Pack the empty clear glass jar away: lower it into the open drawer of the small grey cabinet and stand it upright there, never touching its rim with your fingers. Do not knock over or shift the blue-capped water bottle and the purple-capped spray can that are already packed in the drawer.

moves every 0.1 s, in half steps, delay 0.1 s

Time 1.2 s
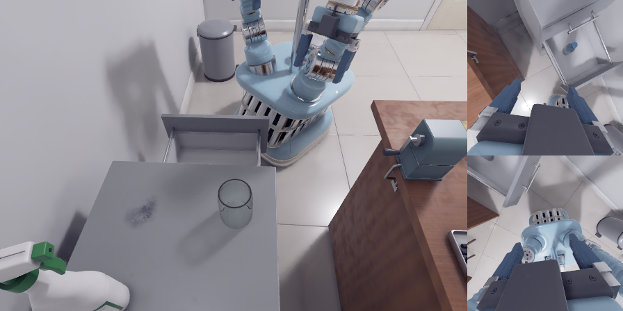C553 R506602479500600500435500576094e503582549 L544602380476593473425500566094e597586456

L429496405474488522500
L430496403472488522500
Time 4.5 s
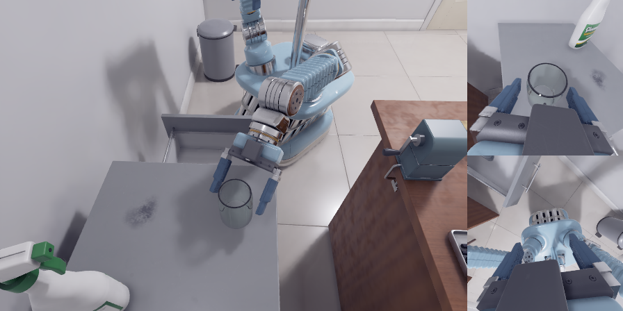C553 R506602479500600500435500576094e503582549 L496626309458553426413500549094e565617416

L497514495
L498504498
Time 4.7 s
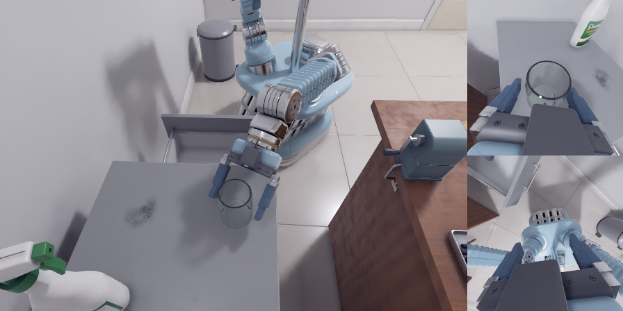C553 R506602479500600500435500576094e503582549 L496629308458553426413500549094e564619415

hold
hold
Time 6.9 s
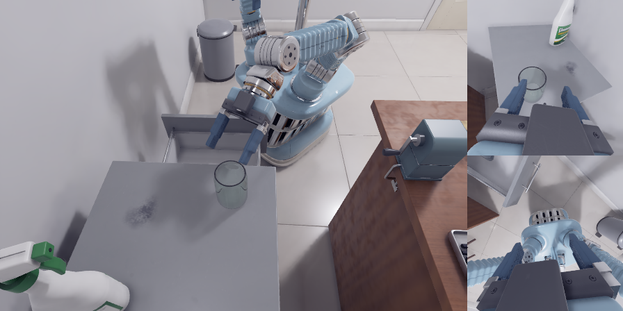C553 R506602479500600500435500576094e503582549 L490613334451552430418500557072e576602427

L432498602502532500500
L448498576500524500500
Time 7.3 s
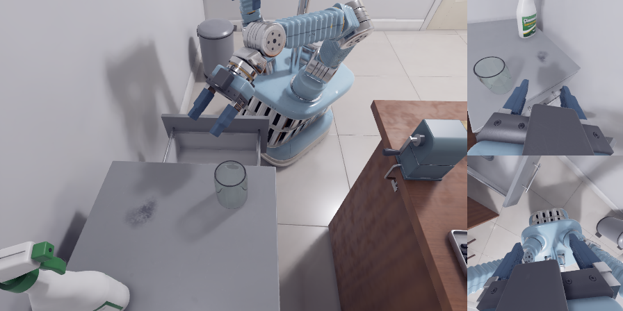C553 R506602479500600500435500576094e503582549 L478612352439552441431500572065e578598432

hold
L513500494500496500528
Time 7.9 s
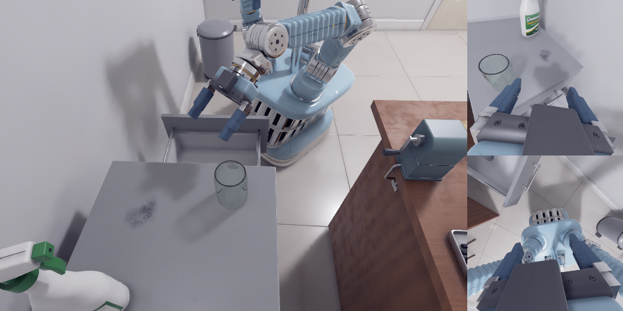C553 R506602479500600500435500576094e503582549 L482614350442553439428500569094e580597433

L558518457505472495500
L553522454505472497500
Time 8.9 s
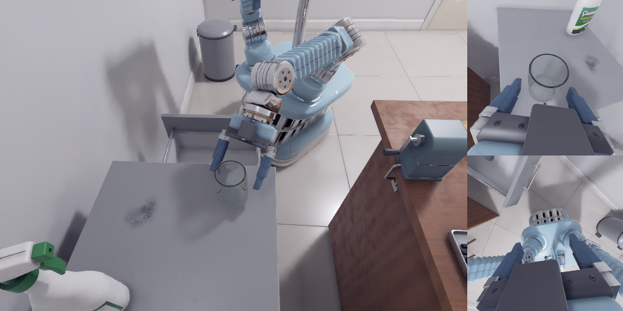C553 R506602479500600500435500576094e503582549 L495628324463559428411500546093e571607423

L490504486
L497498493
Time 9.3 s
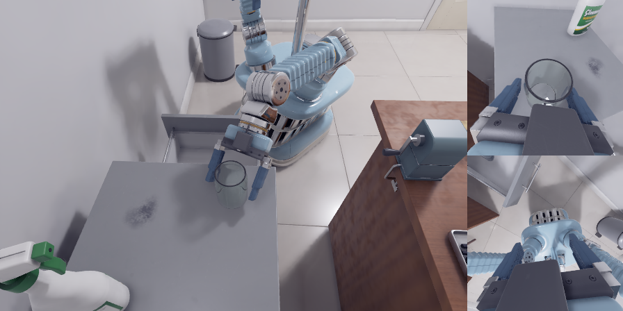C553 R506602479500600500435500576094e503582549 L493630320463559428411500546093e568611421

L500494502500500500472
L500496502
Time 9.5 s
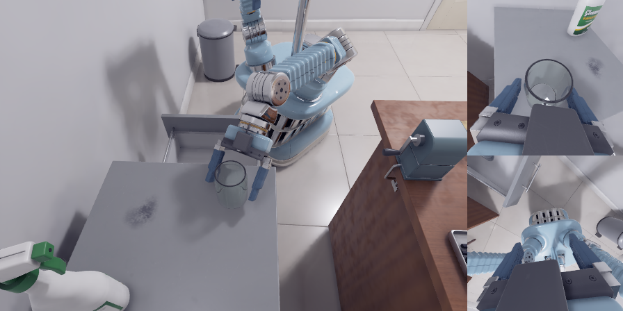C553 R506602479500600500435500576094e503582549 L493630320463559428411500546093e568611421

hold
hold
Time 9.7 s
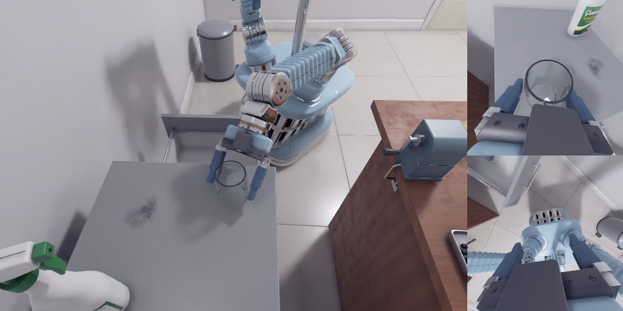C553 R506602479500600500435500576094e503582549 L493630320463559428411500546080e567611420

hold
hold
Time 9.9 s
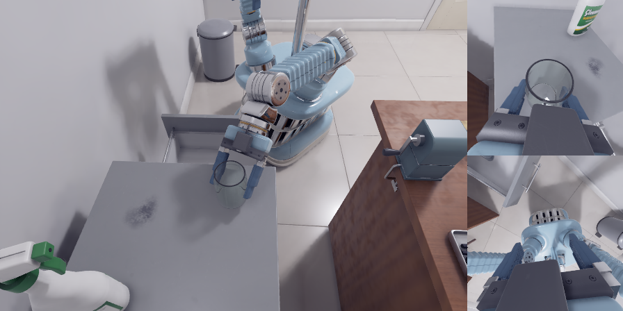C553 R506602479500600500435500576094e503582549 L493630320463559428411500546070e568611420

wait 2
L504482511498500500500
L510466522
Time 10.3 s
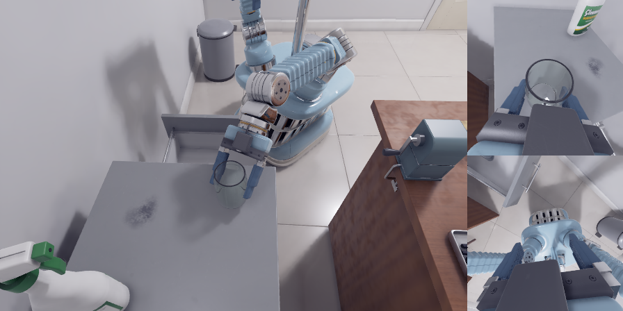C553 R506602479500600500435500576094e503582549 L493630320463559428411500546070e568611420

L514442537
L513432551
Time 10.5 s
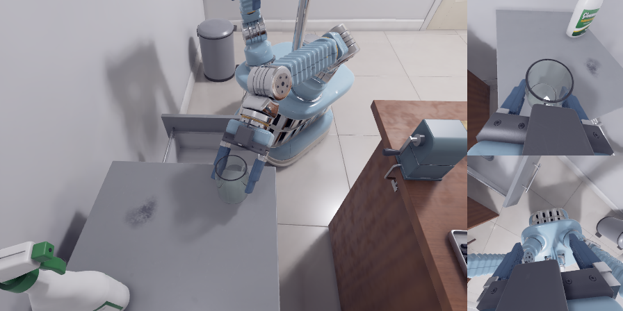C553 R506602479500600500435500576094e503582549 L495626322463559428411500546070e569609422

L495432574500504500500
L474444593500510500500e522464536
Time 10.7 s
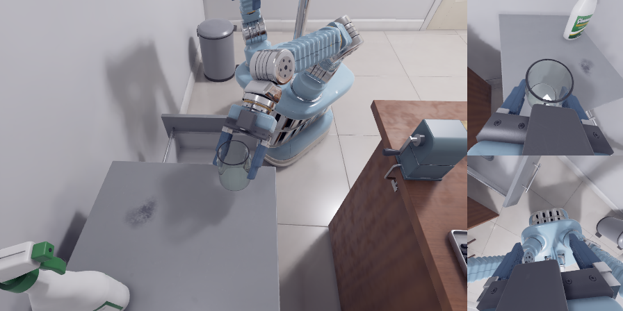C553 R506602479500600500435500576094e503582549 L496620328463558428411500546070e571605425

L452460601500518500500e519470532
L440474603500526500500
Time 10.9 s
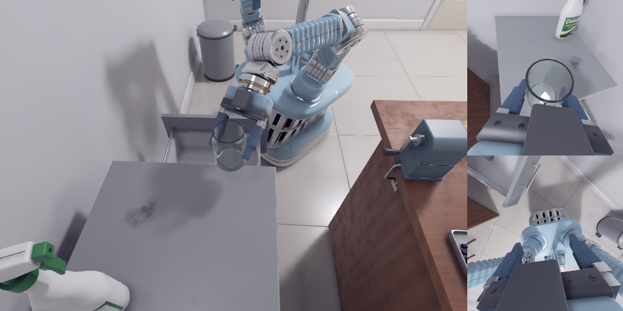C553 R506602479500600500435500576094e503582549 L492615338460558430413500550070e574601429

L432486602500532500500
L427494603500534500500
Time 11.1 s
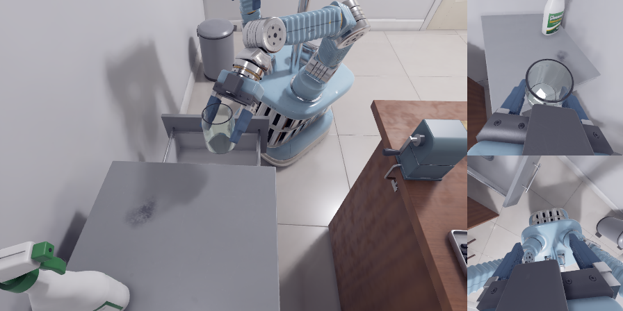C553 R506602479500600500435500576094e503582549 L486613348453558434418500558070e575598432

L425500603500534500500
L425508603500534500500
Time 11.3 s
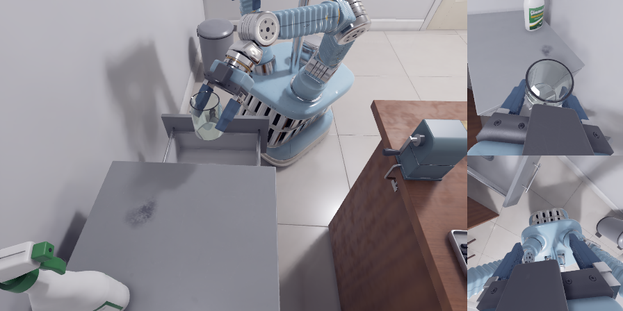C553 R506602479500600500435500576094e503582549 L478613358446558440426500567070e576596435

L428520597500534500500
L431532596500534500500
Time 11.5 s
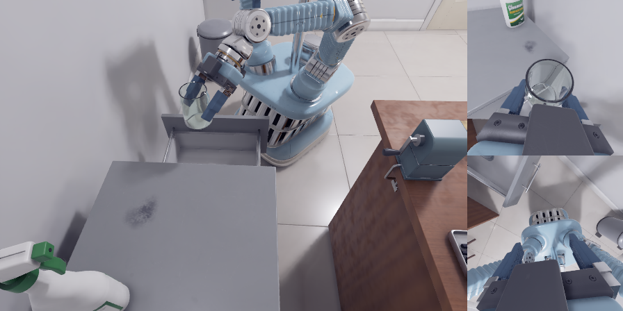C553 R506602479500600500435500576094e503582549 L471614368439558446434501575070e576595436

L434546590500534500500e494508489
L438558587500534500500e493514483
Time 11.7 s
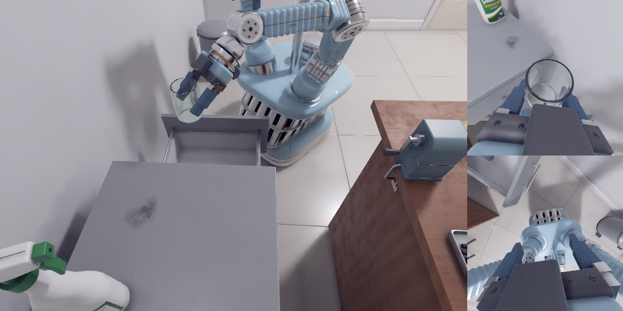C553 R506602479500600500435500576094e503582549 L464618377433558454444501583070e576595436

L447574574500534500500
L454586567502534500500
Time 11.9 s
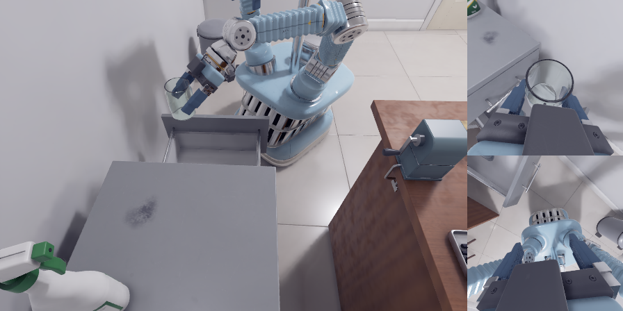C553 R506602479500600500435500576094e503582549 L458625385428559462454501589070e575596435

L464596557502534500500
L472602546500534500500
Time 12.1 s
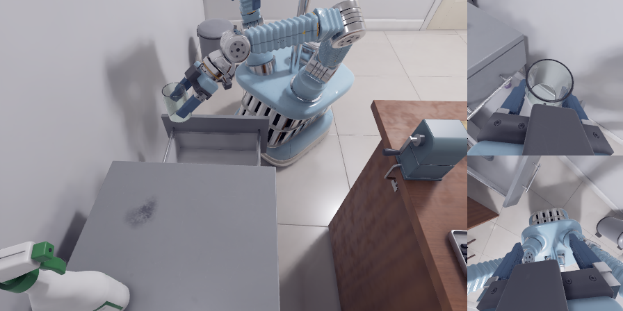C553 R506602479500600500435500576094e503582549 L453635392424559471464500593070e574598433

L477608537500534500500
L483610529500532500500
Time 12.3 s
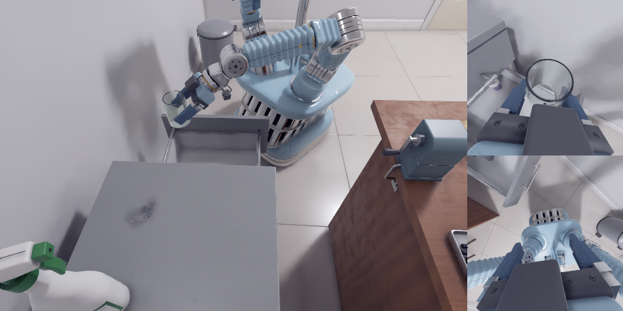C553 R506602479500600500435500576094e503582549 L450645396422559480476501597070e574601429

L488612522500528500500
L493610515500522500500
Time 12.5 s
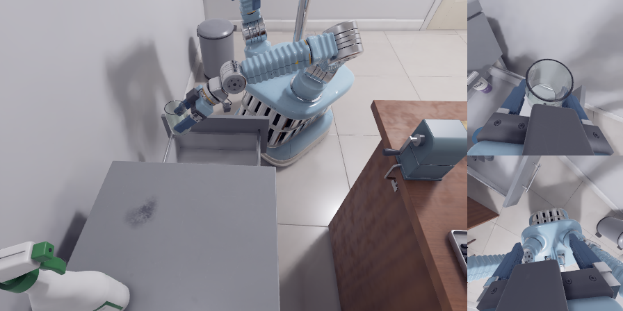C553 R506602479500600500435500576094e503582549 L448657399420559489487501599070e573607423

L499606508500512500500
L501604504500506500500
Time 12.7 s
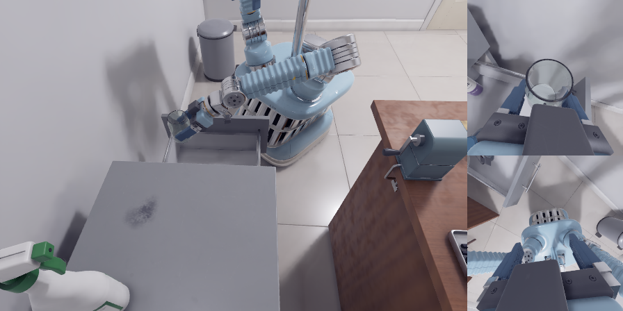C553 R506602479500600500435500576094e503582549 L448669400419559495494500600070e572613418

L502596502
L502594500
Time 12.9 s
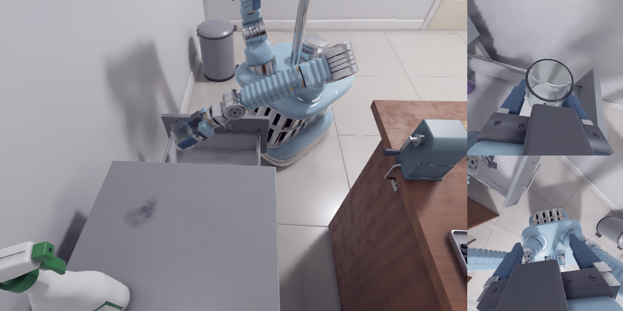C553 R506602479500600500435500576094e503582549 L448680400419559496495500600070e570617416

L502590502
L500586502
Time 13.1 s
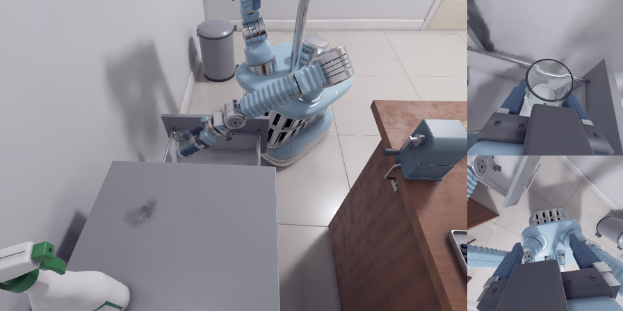C553 R506602479500600500435500576094e503582549 L448689400419559496495500600070e567619414

L500582500
L502576500
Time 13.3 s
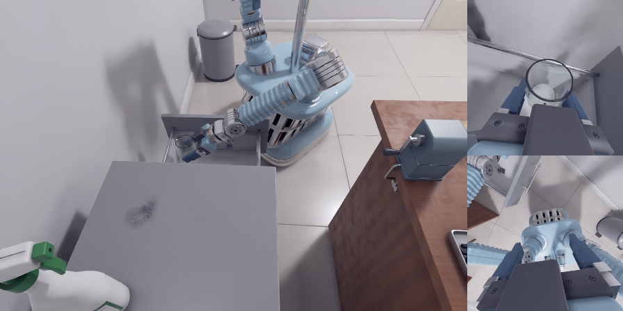C553 R506602479500600500435500576094e503582549 L448699400419559496495500600070e564621414

L502564500e463518502
L502550500
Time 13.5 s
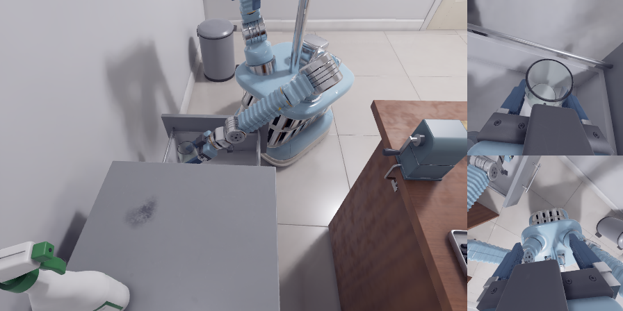C553 R506602479500600500435500576094e503582549 L448707400419559496495500600070e560624413

L500536502
L502522500
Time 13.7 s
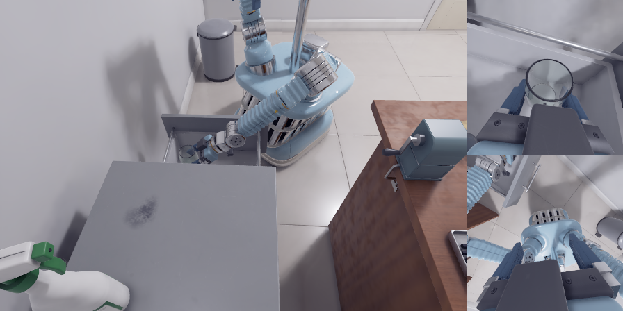C553 R506602479500600500435500576094e503582549 L448712400419559496495500600070e556626414

L500506502
L502500500
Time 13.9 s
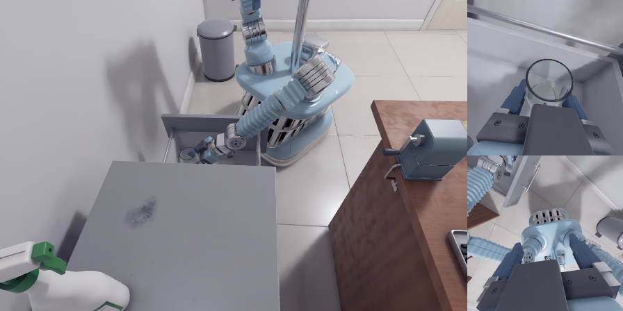C553 R506602479500600500435500576094e503582549 L448714400419559496495501600070e555627414

hold
hold
hold
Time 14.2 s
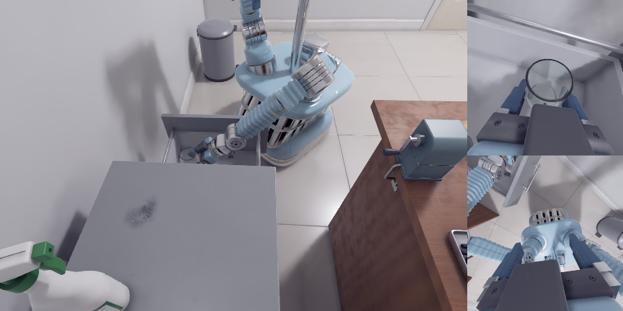C553 R506602479500600500435500576094e503582549 L448714400419559496495500600070e555627414

L500496500
L500500500
L500504500
L500506502
